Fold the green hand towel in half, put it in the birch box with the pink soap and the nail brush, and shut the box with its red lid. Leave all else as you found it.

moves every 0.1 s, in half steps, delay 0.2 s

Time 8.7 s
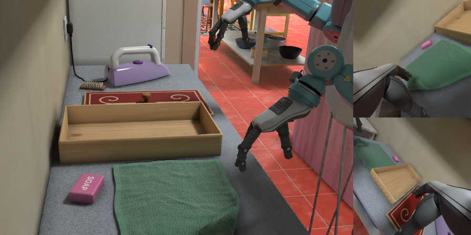C523 R546579583500600500408500461096t515488623i521606624m504606625e627558569 L549605446500600500592500539096t515512623i521394624m504394625e622580407

hold
L490498500t500494501i500506501m500506500e486494495
L474492498t500489501i500511501m500512500e467486487
L452486494t500488501i500512501m500512500e446474482
L434482490t500488500i500512500m500512500e430462477
L420478489t500488500i500511500m500512500e418450475
L410476489t500488500i500511500m500512500e413438476
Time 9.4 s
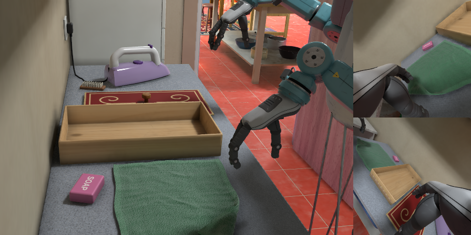C523 R546579583500600500408500461096t515488623i521606624m504606625e627558569 L542603445500600500592500539079t515500624i521407626m504406625e616577405

L403474492t500488500i500511500m500512500e412426483
L404476494t500499500i500502500m500503500e418418492
L430488507t500491499i500505499m500503499e440434502
L473504522t500499500i500503500m500503500e468462509
L525518529t500496500i500505500m500505500e492490494
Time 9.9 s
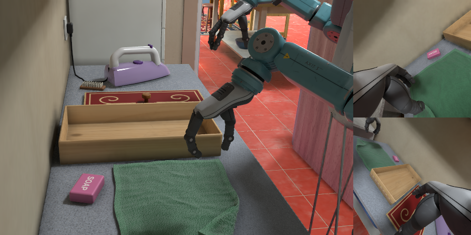C523 R546579583500600500408500461096t515488623i521606624m504606625e627558569 L518597443500600499592500539051t515487625i521420626m504420625e594559400

L566524525t500498500i500502500m500501500e503500472
L582528518t501484497i500510498m500504499e508504463
L579526512t500499500i500501500m500501500e512510471
L564520511t500495500i500504500m500503500
L546514510t499506501i500496501m500500501
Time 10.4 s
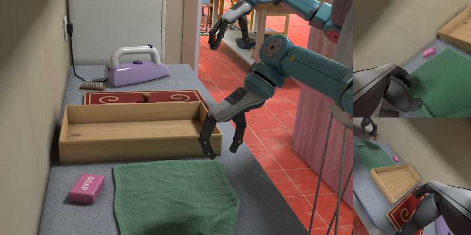C523 R546579583500600500408500461096t515488623i521606624m504606625e627558570 L529603449499600500592501539032t516475623i521430624m504425625e590555396

L526510505
L510504503
L502500501
hold
hold
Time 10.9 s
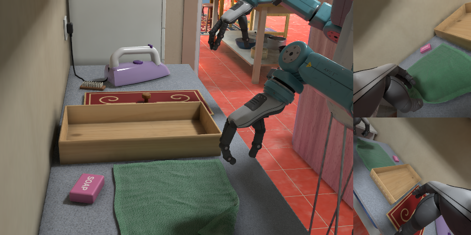C523 R546579583500600500408500461096t515488623i521606624m504606625e627558570 L538605451500600500592500539039t515480624i521426625m504426626e593558394

B500496500
B499486500
B498473500
B498461500
B497451500
B497443500
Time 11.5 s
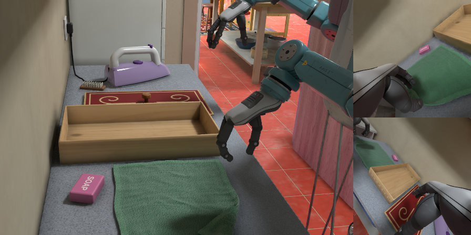C523 R544579587500600500408500461096t515488623i521606624m504606625e625558575 L536605456500600500592500539039t515480624i521426625m504426626e592558400

B496439500
B496438500
B497440500
B497445500
B497454500
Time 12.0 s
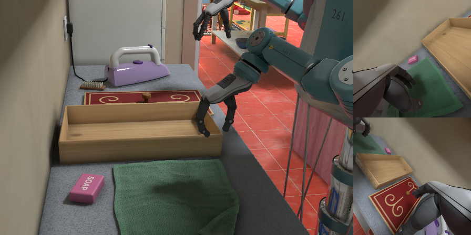C523 R534579617500600500408500461096t515488623i521606624m504606625e615558604 L526605486500600500592500539039t515480624i521426625m504426626e581558429

B498464500
B499476500
B499489500
hold
hold
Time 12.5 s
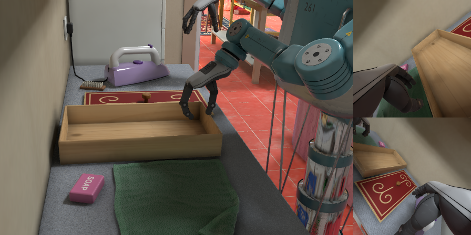C523 R526579640500600500408500461096t515488623i521606624m504606625e607558626 L518605508500600500592500539039t515480624i521426625m504426626e573558451

hold
hold
hold
hold
hold
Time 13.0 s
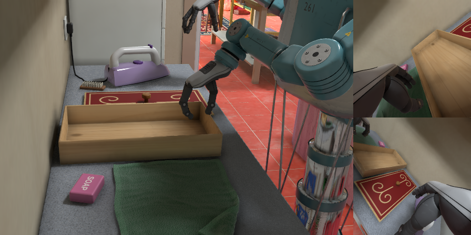C523 R526579640500600500408500461096t515488623i521606624m504606625e607558626 L518605508500600500592500539039t515480624i521426625m504426626e573558451

hold
hold
R500498500e498506503 L500498500e496508499
Re497512508 Le492514497
Re496516509 Le490518497
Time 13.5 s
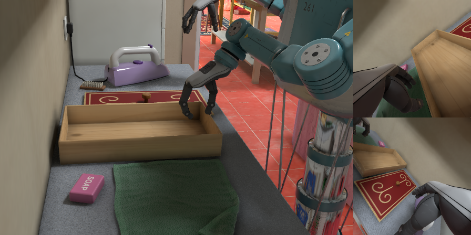C523 R526579640500600500408500461096t515488623i521606624m504606625e607558627 L518605508500600500592500539039t515480624i521426625m504426626e573559451

Re494516508 Le490520497
Re493520510 Le488524499
Re492522511 Le487526497
Re490524513 L500498500e486528499
Re490524513 Le484530501
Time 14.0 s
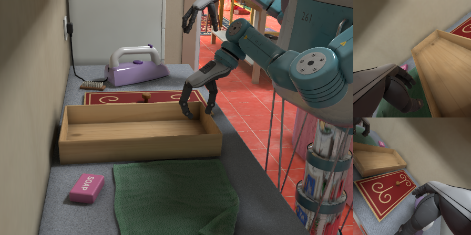C523 R526579640500600500408500462096t515488623i521606624m504606625e605562629 L518605508500600500592500539039t515480624i521426625m504426626e571563451

Re490524513 Le484530501
Re487522513 Le482528501
Re487524513 Le482530501
Re486524512 Le482532504
Re486522512 L499500502e482530504
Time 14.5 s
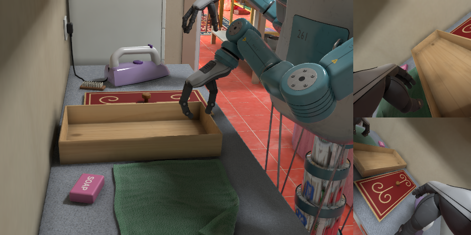C523 R526579640500600500408500462096t515488623i521606624m504606625e603568632 L518605508500600500592500539039t515480624i521426625m504426626e567571450

Re487520510 Le484526505
Re488518509 Le485522503
R500502500e491514506 Le488518503
Re494512505 L500502500e487508497
Le486498495
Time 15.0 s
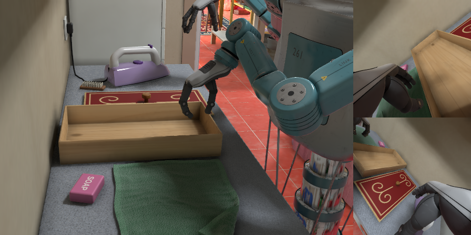C523 R526579640500600500408500462096t515488623i521606624m504606625e599574635 L518605508500600500592500539039t515480624i521426625m504426626e563579451

R500502500
hold
hold
hold
R500502497
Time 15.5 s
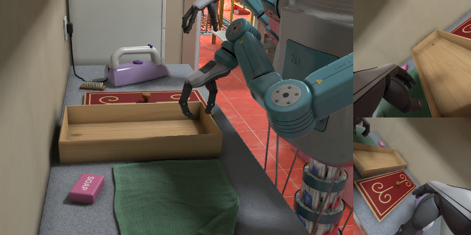C523 R526579640500600500408500462096t515488623i521606624m504606625e598576635 L518605508500600500592500539039t515480624i521426625m504426626e560579451

R492510484500498500500t500506501i500494501m500494500 L502504494500506500500e496492482
R483520467500496500500t500511501i500489501m500488500 L504504485500514500500e497488465
R470530447500494500500t500511501i500488501m500488500 L505506476500522500500e500486450
R461540430500492500500t500512500i500488500m500488500 L508510473500528500500e511498446
R455546420500490500500t500512500i500489500m500488500 L509510469500532500500e521504440
R454550415499490502500t500512500i500489500m500488500 L508510466501534498500
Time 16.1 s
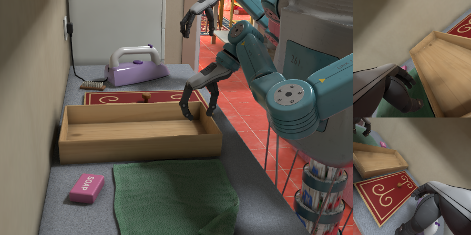C523 R522583633500600500409500459082t515498624i521595626m504596625e597578635 L519606505500600500595500530039t515480624i521426625m504426626e560577444

R454550412499490502500t500512500i500489500m500488500 L507510465501536498500
R454550412500488500500t500506500i500494500m500493500 L510512464500536500500
R453550414500488500500t500508499i500495499m500498499 L510510464500536500500
R453550414499490502500t500499500i500497500m500498500 L508510466500536500500
R454546409499490502500t500503500i500497500m500496500 L508510466500536500500
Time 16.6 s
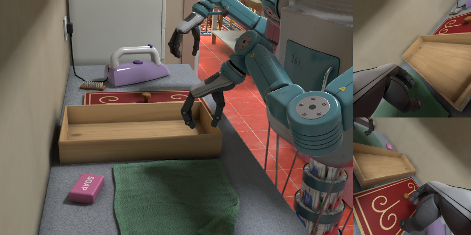C523 R510596611501600500413501451049t515515624i521578626m504578625e591581634 L521609497500600500600500499039t515480624i521426625m504426626e567577428

R454538405499490502500t500508499i500494499 L510512464500536500500
R458528403499490502500t501522496i500486497m500493498 L510512464501536498500
R462520398499488502500t500501500i500499500m500499500 L508512466501536498500
R466510393500488500500t500494501i500505501 L508510466500536500500
R469504393500490500500m500503501 L508510466500536500500e532476459
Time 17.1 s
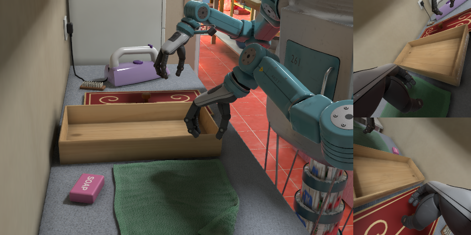C523 R498607583500600500419500442025t516530622i521566624m504572624e571580636 L524612487500600500593500462039t515480624i521426625m504426626e578574410

R472500401499492502500 L508510466500534500500
R474500409499492502500e409484474 L509510469500532500500
R474500409497492500500e418530445 L509510469501532498500
R471500400497490500500e423560419 L507510468500534497500
R470500391500490500500e426564403 L507510465500534500500
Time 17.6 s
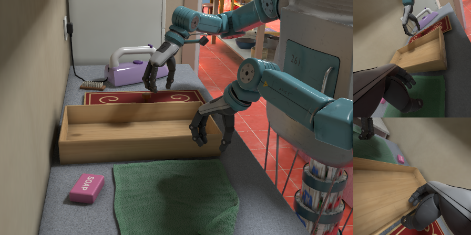C523 R490608557500600501424501435039t515520624i521574625m504574625e546576630 L526614478500600500576500435039t515480624i521426625m504426626e586569401

R470498391500488500500 L510510464500536500500
R473498391499488502500 L511512466500536500500
R471498393499490502500 L508510466500536500500
R471500393500490500500 L507510465500536500500
R471500393500490500500 L508510466500538500500
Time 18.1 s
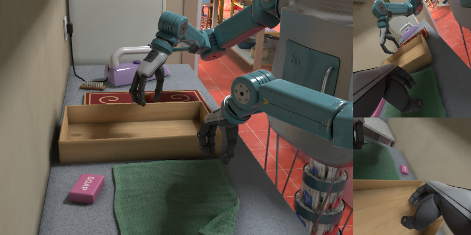C523 R484608531500600500431500428039t515520624i521574625m504575625e531587608 L528617470500600500555500416039t515480624i521426625m504426626e590566397

R474502392499490502500 L509510469500536500500
R476504393499490502500 L507510470500532500500
R480508391499490502500 L507508475500524500500
R485512391499490502500 L505506484500518500500
R494518392499490502500 L503504490500510500500
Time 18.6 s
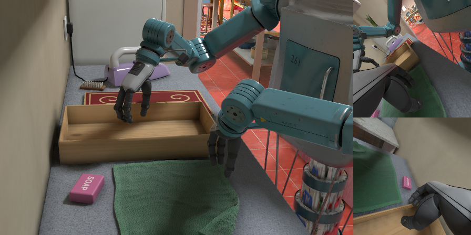C523 R477609502500600501438501422039t515520624i521574625m504575625e520588581 L530619461500600500525500403039t515480624i521426625m504426626e592566396

R499524393497490500500
R503528394497490500500 L500500500
R504530392497490500500
R505530398499490502500
R506526406499490502500
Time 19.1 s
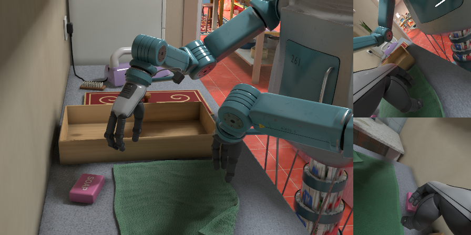C523 R476614470500600501446501416039t515520624i521574625m504575625e519583551 L531620459500600500517500401039t515480624i521426625m504426626e592566396

R504522425497492500500e507462435
R503516447e498464456
R499510472e498476476
R498506489500500500500e500490490
hold
